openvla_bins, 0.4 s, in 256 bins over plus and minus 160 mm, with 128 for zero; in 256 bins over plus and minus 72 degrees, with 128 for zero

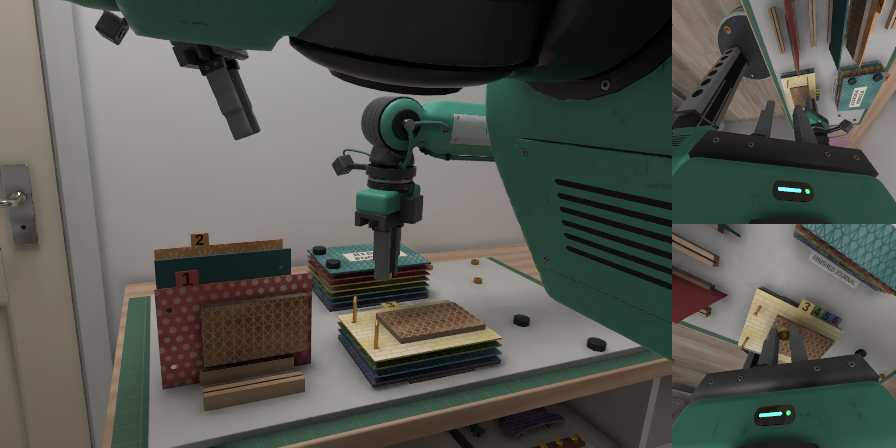R 73 66 700, -2 97 25, 55 -20 81, 16. L -103 -110 541, 35 91 22, 7 -26 96, 28. Base. Camera 1211, 2 -97 -26

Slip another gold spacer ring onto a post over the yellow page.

103 140 113 127 137 130 27 128 128 128 128 128 128 65 128 128 128
